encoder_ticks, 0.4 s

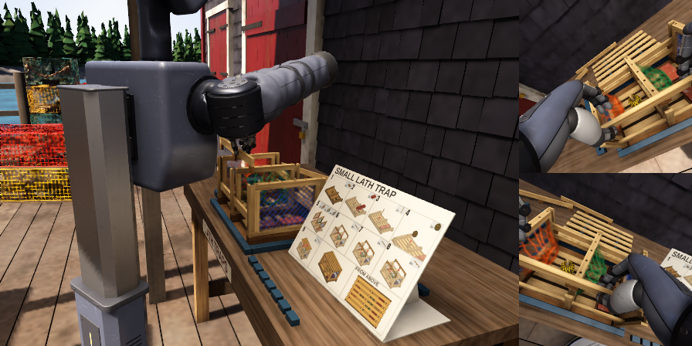R joints 104 4 -99 122 69 -101 158, 397 50 276, 13 24 -96, 81 -58 -4, 4, tips 15 36 124, 24 54 126, 7 56 125, -10 43 55, -22 42 51. L joints 103 65 -95 122 84 -58 30, 482 189 314, -4 -6 -100, -85 53 0, 30, tips 15 -24 125, 24 -69 125, 6 -69 126, -10 -40 66, -21 -39 59. Torso joints 819. Base. Camera -517 -744 545, 76 59 -27, 62 -79 2
3231,2094,920,3436,2837,897,3841,4,15,36,124,24,54,126,7,56,125,-10,43,55,-22,42,51,3216,2791,964,3441,3002,1389,2390,30,15,-24,125,24,-69,125,6,-69,126,-10,-40,66,-21,-39,59,819,0,0,2048

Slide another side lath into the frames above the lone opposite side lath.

3224,2093,912,3437,2827,900,3845,0,18,57,117,21,42,121,6,47,120,-11,42,56,-22,42,51,3208,2791,961,3442,2992,1396,2393,29,15,-25,125,24,-69,125,6,-68,126,-10,-40,66,-21,-39,59,819,0,0,2048
